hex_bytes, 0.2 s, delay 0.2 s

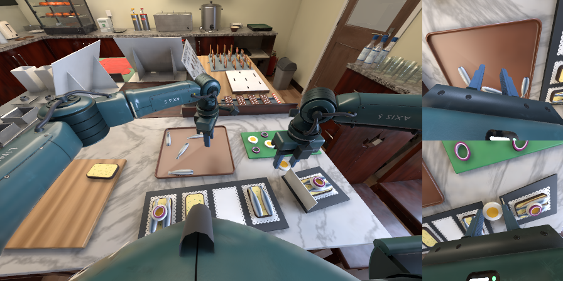R 229 380 278, 1 100 1, 100 -1 8, 41. L -8 398 402, 2 100 0, -27 1 -96, 34. Base. Camera 468, 0 71 71, 100 0 0

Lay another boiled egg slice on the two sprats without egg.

6CD6B586380C800800AA66DD6B985B7F17EF5F8B0D800800800
